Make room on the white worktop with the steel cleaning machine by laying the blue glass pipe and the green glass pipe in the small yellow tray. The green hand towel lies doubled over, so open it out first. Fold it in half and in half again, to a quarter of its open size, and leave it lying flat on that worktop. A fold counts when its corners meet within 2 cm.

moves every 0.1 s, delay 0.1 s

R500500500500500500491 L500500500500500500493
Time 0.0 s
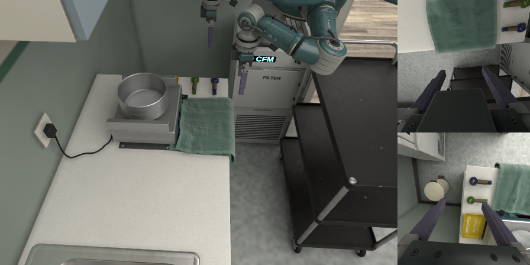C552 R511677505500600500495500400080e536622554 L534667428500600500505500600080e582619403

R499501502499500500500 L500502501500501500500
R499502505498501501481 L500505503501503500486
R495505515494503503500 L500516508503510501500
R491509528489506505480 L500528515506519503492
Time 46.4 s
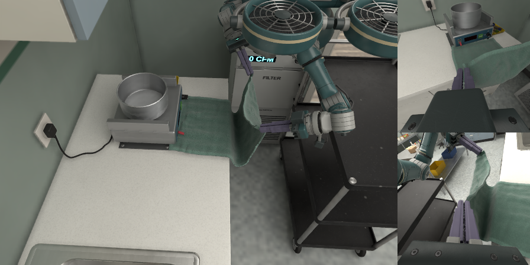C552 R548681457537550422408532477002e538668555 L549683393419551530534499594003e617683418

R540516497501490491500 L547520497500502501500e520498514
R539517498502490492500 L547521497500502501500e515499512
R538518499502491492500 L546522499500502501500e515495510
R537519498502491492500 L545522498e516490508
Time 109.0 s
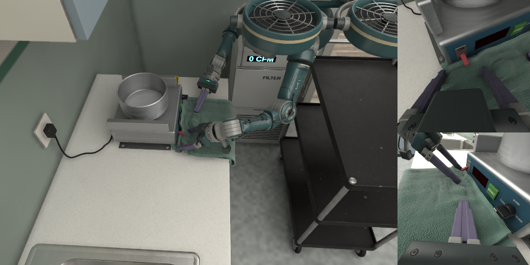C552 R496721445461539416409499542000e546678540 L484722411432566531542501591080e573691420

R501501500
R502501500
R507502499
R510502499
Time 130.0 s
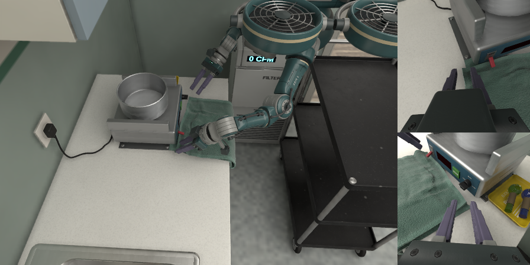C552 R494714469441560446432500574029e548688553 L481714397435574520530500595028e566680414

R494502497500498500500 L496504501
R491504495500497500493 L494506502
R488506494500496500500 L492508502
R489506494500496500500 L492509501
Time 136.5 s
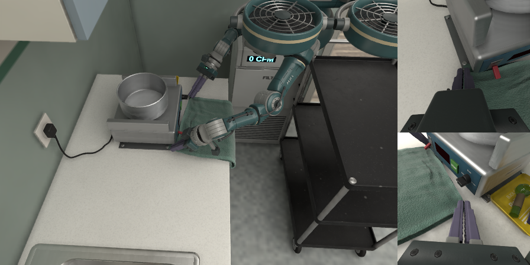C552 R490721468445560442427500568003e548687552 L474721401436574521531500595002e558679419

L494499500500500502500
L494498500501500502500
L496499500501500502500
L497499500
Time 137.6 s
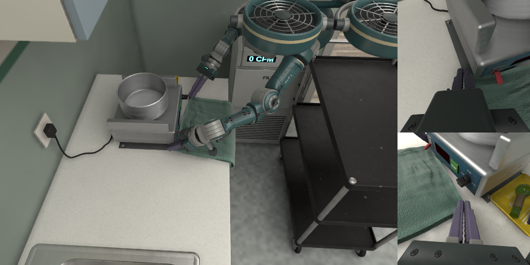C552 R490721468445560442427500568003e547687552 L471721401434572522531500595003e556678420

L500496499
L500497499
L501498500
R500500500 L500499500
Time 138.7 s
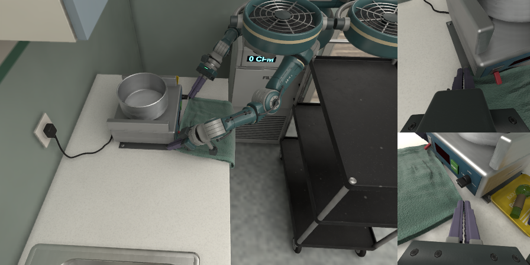C552 R489721467445560442427500568003e547687552 L471720401434572522531500595002e557678419

R497500497 L495500500500499502500
R497500497 L495500500500499502500
L496500500501500502500
hold
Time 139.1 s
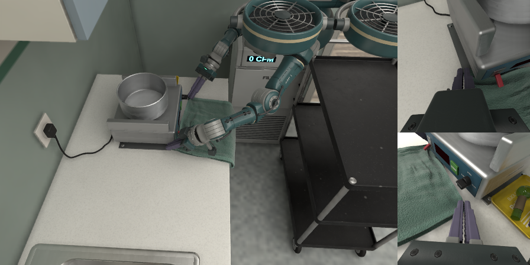C552 R489721466445560442427500568003e547687550 L470720401432570521530500595002e556678420

R499500499
L499500500
hold
hold
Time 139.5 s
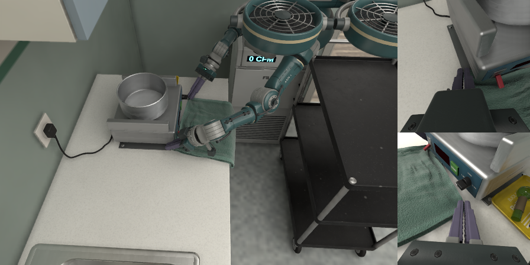C552 R488721466445560442427500568003e547686550 L469720401431569523531500595002e555678420

L499501499
L500502498499500500510
L499502497
L499501497
L498500497
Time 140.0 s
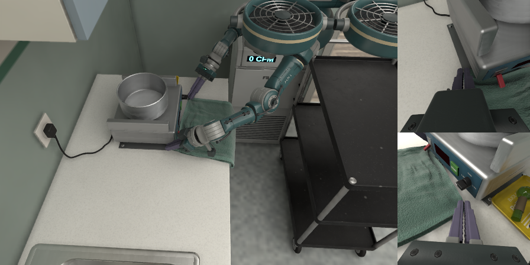C552 R488721466445560442427500568003e547686550 L469720401432569522531500595002e555677420

L499499497
L499499498
L500498499
L500497499
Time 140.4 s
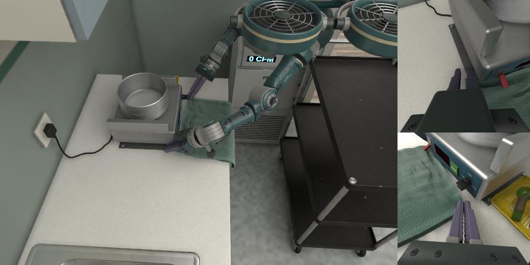C552 R488721466445560442427500568003e547686550 L469720399431569522531501595012e554676420

L501495499500500500506
L504491499
L508487498500501501506
L516485494499503501500
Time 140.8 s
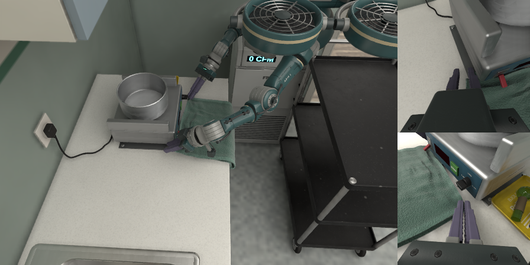C552 R488721466445560442427500568003e547686550 L469718399431569522531501595018e555676420

L525484490497504501500
L529485489497505501500
L529487489497506501500
L521491492498505501500
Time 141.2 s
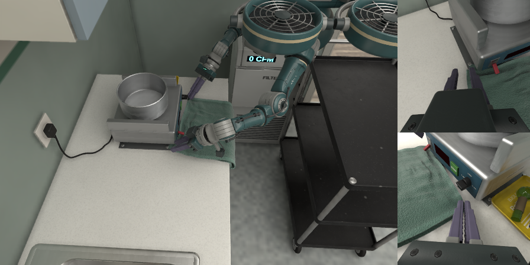C552 R488721466445560442427500568003e547686550 L478712396431569523535504594024e563678415

L512495496
L505498499499501500500
hold
hold
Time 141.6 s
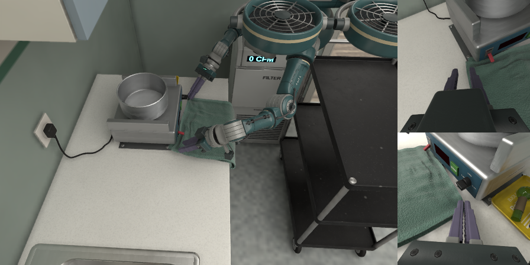C552 R488721466445560442427500568003e547686550 L484709393432569524539506592024e568678412

hold
hold
hold
R500500500500500500510 L499501501501500500490
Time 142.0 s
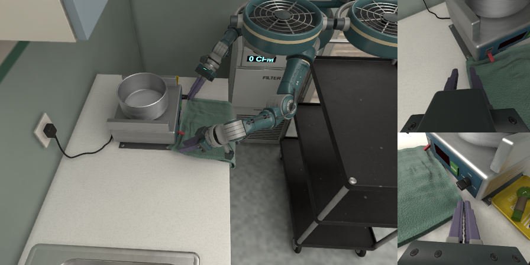C552 R488721466445560442427500568003e547686550 L484709393432569524539507592024e568678412

L497503502501499500483
R500500501 L493507505502497500500
R499500502 L490511507502496500476
R498500502 L487513509503495500500
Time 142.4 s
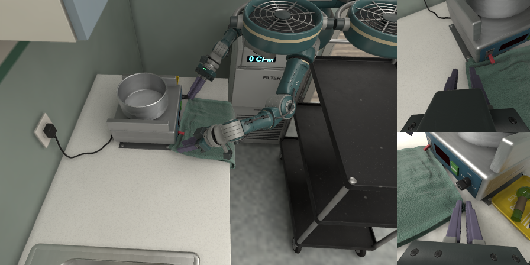C552 R488721466445560442427500568012e547686550 L482711395431569524537505593021e567679413

R497499502 L486514509503494500500
R498500502 L486515508503494500500
R498500503 L487515507502496500500
R498500504 L489513506502498500500
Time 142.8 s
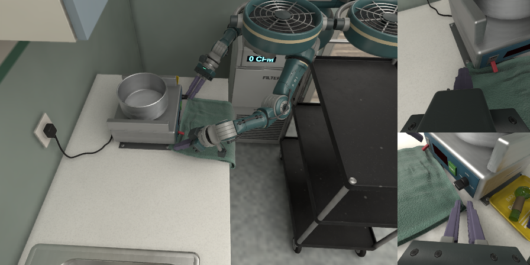C552 R487721467445560442427500568013e547686551 L477717398430568521530501595000e565682416

R496500505 L489510505
R496500507 L490507504
R496499507 L490504504
R498496508 L491502503
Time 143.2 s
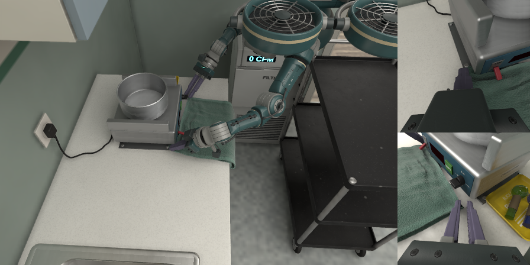C552 R486721469445560442427500568013e547686552 L473720400430568522529500596000e561682419

R500494508500500500506 L492502503
R504490509 L494503502
R508487509500498501511 L497504501
R514486509499496501500 L499503500
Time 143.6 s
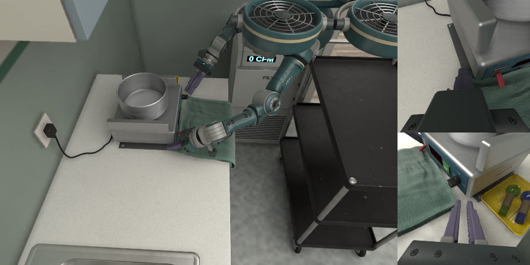C552 R487719472445560442427500568013e546686556 L470721401430568522529500596000e557681420

R518487508499493501500
R520488506499492501500
R519489505499492501500 L501500500
R514492504499494501500 L502500499
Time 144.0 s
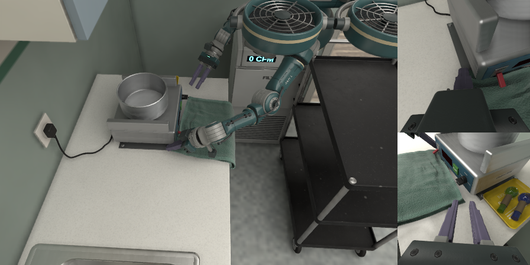C552 R494713476450558436421499561024e546686563 L470722401430568522529500596000e557680421

R507496503499496500500 L504500498
R502499501 L505500497
L505500497
L504500498
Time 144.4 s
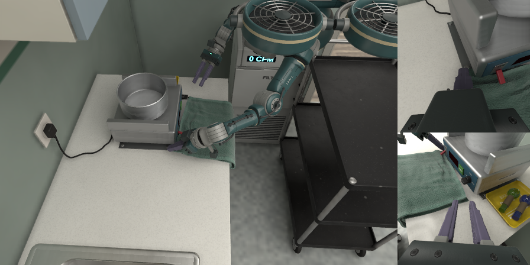C552 R497711477453557433418500558024e546686567 L471722400429568522529500596000e558681420

hold
hold
L500498500
L499494500
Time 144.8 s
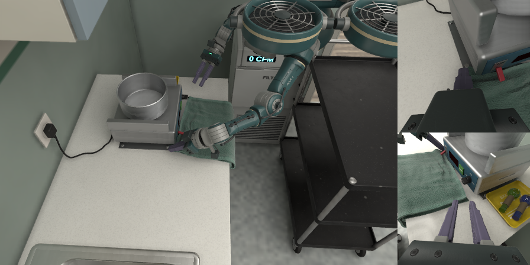C552 R497711477453557433418500558024e546686567 L472722400430568522529500596000e559682420

L500489499499500500510
L503484497499500500508
L509482493500500500524
L516481489499502501500
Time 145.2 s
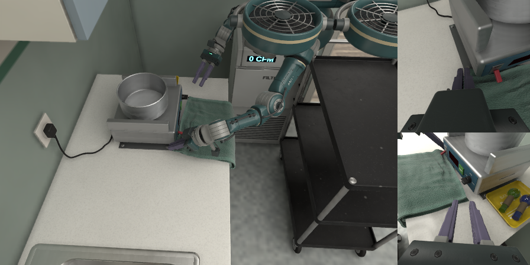C552 R497711477453557433418500558024e546686567 L473717399430568521529501596007e560681419

L521482487496505502500
L524486487492509503500
L524490488491510504500
L518494492493508503500
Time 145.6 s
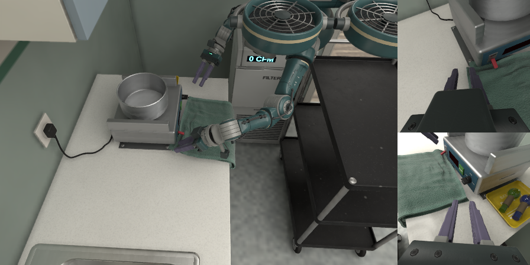C552 R497711477453557433418500558024e546686567 L480711395429567522535507594024e566680414

L511497496496505502500
L504499498
hold
hold
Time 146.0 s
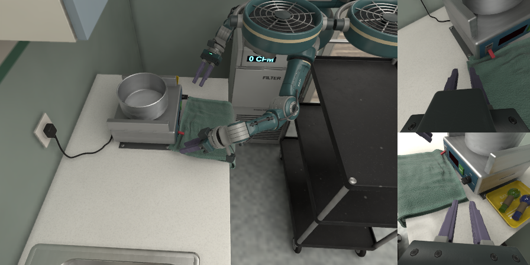C552 R497711477453557433418500558024e546686567 L485710392429566523542514590024e571680412

hold
R502500500500498503503 L502500500499501501505
R505499499500495506506 L505500499497503502509
R512499499501486515500 L513500498493507504500
R519499499501478524508 L521499496488510505512
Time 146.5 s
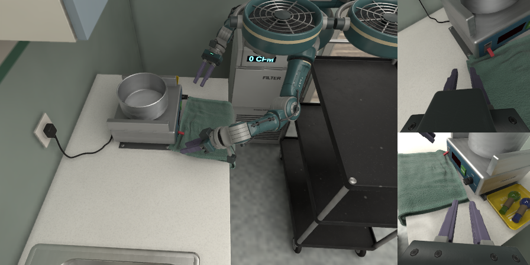C552 R498711476453555431416495554024e547687568 L486710392428566523544517588030e572680412

R526499499501471531500e503494529 L527498495485512507500
R530499498501468534503e499486527 L530498495484514508505
R530499498502467535500e494479522 L530498494484515509500
R531500498502468535500e493480514 L531498494483515509504
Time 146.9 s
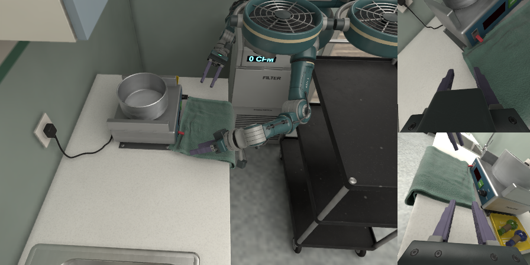C552 R507711476461540417411461523035e548685578 L495709390426563522554536576043e581684412

R530500496502472534500 L531499495483514509500
R530501494502477532505 L531500496483513509504
R531502491502480532500 L531501496483512509500
R531502490502482531505 L531502496482511509504
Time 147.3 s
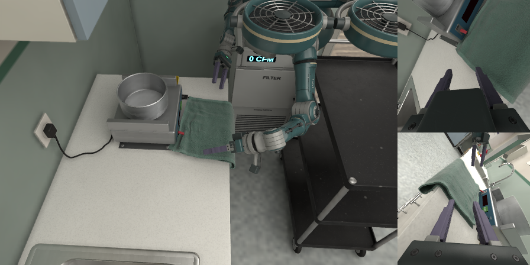C552 R520711474481529406441420488040e546679582 L510708388422558523560562550051e591688414

R530503490502483530500 L530502497483511509500
R529503491502484530506 L530502497483512509503
R528506492502486531500e507514497 L530501496483512509500
R527509492502489531506 L530502496483511509503
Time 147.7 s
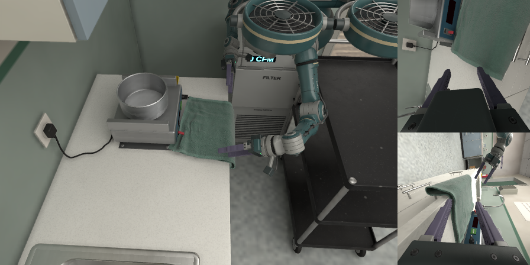C552 R532712470492525404483404476051e546680580 L522709386418553522557578524058e600692418

R528513493501491533500 L528506497485509508500
R528515493501493534504e528534498 L525510498488508508503
R523516495501495531500e531533497 L520514498491507508500
R519517495501497529503e532530496 L517516499492505508500
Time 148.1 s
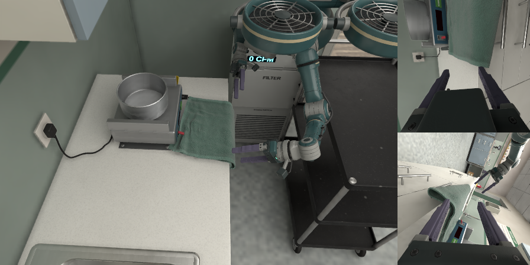C552 R543717467492524403527407475061e553691580 L533711385415547522549587502064e605694422

R511520496501500528500e535529495 L515516499493504507500
R505522497501503526500e539527493 L513515499494504506500
R501523498501505524500e540524491 L509510498496503504500
R498523498501506521500e539520489 L505505499
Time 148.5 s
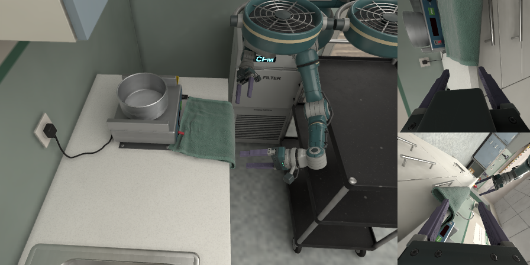C552 R547725466483521404559424473064e567703577 L539718385412541523540591491064e606696424

R496520498501507517500 L502502500499500501500
R494517498502509513500
R494515499503509510500
R494513499503508507500
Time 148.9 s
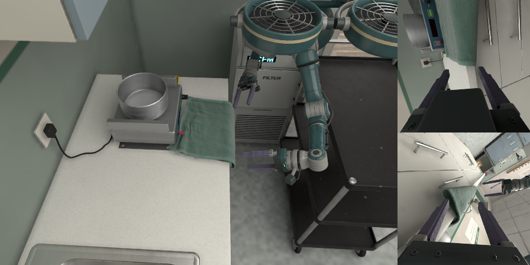C552 R545732465470517406571438466064e581710572 L540718385411540523538592490064e607696425

R495509499502506504500
R497504499
R499501500500501501500
hold
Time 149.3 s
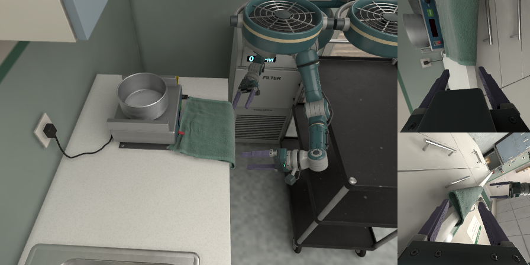C552 R544736464462517409571444459064e589712568 L540718384411540523539592490064e607696425

hold
hold
R499501499500501500507 L499501500
R497501498500501501514 L498503501500500500497
R494503495500502503500 L495506502500499499500
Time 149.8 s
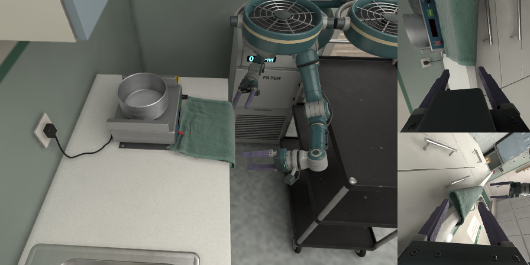C552 R543736465461517410572444459064e589712568 L539719384411540523539592490064e607696424

R490504492501503505516 L492510503500498499500
R487505490501504505500 L490513504500497499500
R486505488501504505500 L490515505500496499500
R488504487501503505500 L488514505
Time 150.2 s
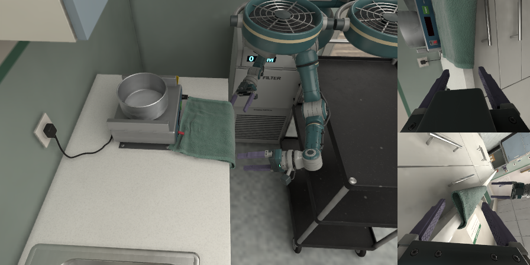C552 R539738461456515411573449455080e589712563 L536723386411541520540591491064e606698426

R489503485500502504500 L487512505500497500500
R492502483500501502500 L485508504
R495501483 L484505504
R498500484 L484502503
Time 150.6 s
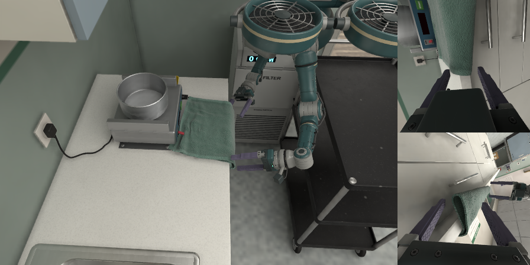C552 R535739455453514413574452453080e587711554 L531727388411541517540591492061e603701430

R500500486 L485500502
R500500490 L490500501
R500500495 L494500501
hold
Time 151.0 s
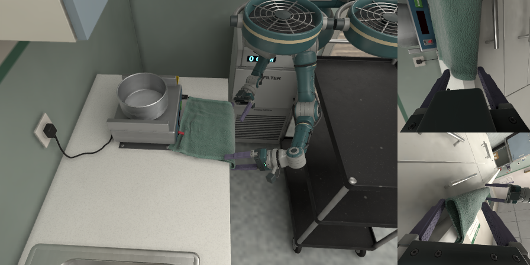C552 R535739450453514413574452453080e586710549 L526727389411541517540591492061e600702430

hold
hold
R500501499500500500460 L500500500500500499460
R500501500500500500460 L500500500500500499460
R500500500500500500460 L500500500500500500460
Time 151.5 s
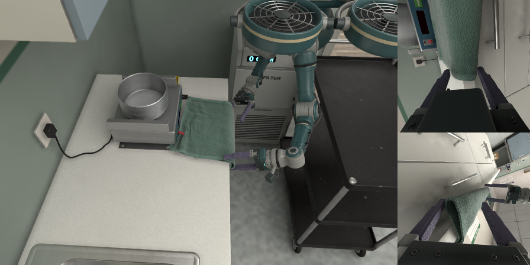C552 R535739450453514413574452453080e586710548 L525727389411541517540591492061e600702430

hold
R500500500500500500460 L500500500500500500460
R500500500500500500460 L500500499500500500490
R500500500500500500460 L500500499500500500490
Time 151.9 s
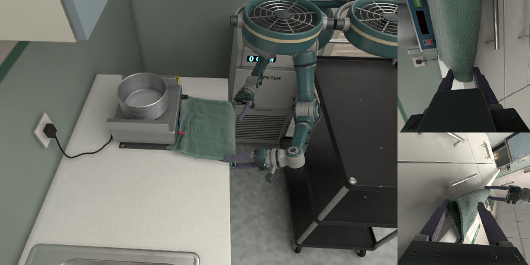C552 R535739450453514413574452453057e586710548 L525728389411542517541591492037e600702430

R500499499500500500460 L499499500499500500490
R499500500 L497501500499500500490
L497503501499500500490
R499500501 L497503501500500500490
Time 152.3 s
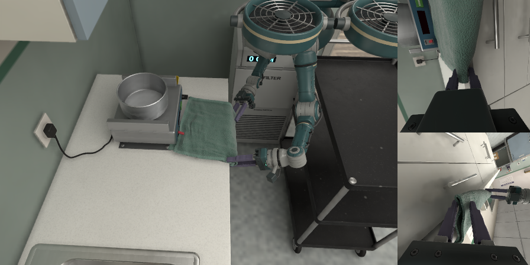C552 R535739450453514413574452453021e586710548 L526727388411541517540591492020e601702430

L496505501499500499492
R499500501500500500497 L496505501
hold
hold
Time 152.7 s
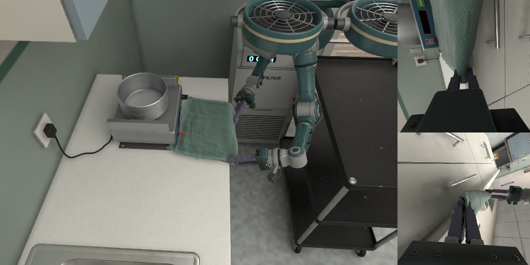C552 R535739450453514413574452453005e586710548 L526726388410540517540592493014e601702430

L497505501
R500500501500500499500 L498505501
R501501501499499498509 L501505501
R502502502499498497500 L504504500
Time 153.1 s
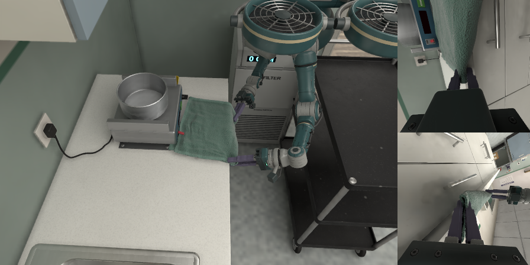C552 R536739450453514413574451453005e586710548 L526726388410540517539592492013e601702430

R503503502498498497500 L507504500
R505503502498498496500 L510504500500500498496
R506503502498498496500 L512504500
R504502502499499497500 L510503500500500498496
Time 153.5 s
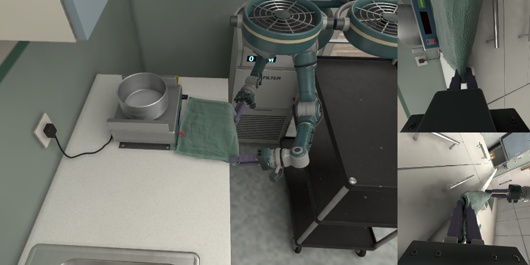C552 R537740450457514411573447456006e585710550 L528725388410540517539592492010e602701430

R503501502 L507502499500500498504
R502501501500500499500
R502501501
hold
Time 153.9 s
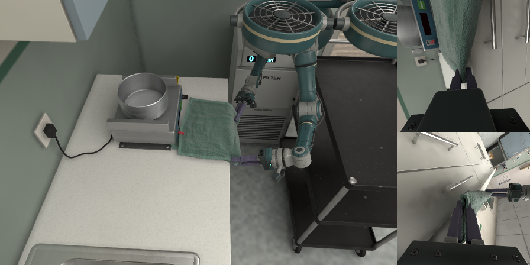C552 R537740450458514411572445457006e584710550 L530726388410541518540591492009e603701430

hold
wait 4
R502500501500499498500
R503499501499498495500
R506496501497496489500 L504501499
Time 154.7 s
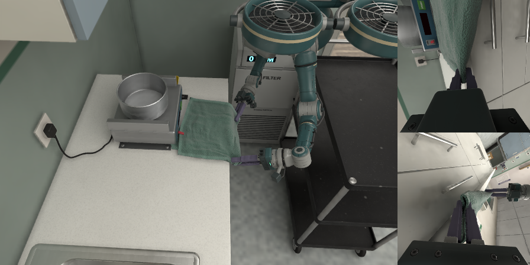C552 R537740450459514410571444458006e584710551 L530726388410541518540591492009e603701430

R510493502496494483500 L504499499
R512490502495493478500 L503498499
R513488502494492474500 L503497499
R512485502493493471500 L503496499
